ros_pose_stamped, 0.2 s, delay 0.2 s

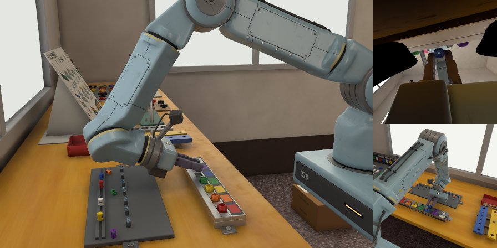R 452 -26 43, -93 0 -38, 0 -100 0, 18. Base. Camera 626 693 321, -20 -95 -24, -98 21 -1
pose: {position: {x: 0.4522, y: -0.0265, z: 0.0431}, orientation: {x: 0.829, y: -0.002, z: -0.559, w: 0.000}}
gripper: {position: 0.0177}
base: {forward: 0.0000, left: 0.0000, turn_left: 0.000}

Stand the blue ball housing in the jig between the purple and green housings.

pose: {position: {x: 0.4523, y: -0.0254, z: 0.0345}, orientation: {x: 0.827, y: 0.009, z: -0.562, w: 0.007}}
gripper: {position: 0.0000}
base: {forward: 0.0000, left: -0.0001, turn_left: 0.000}
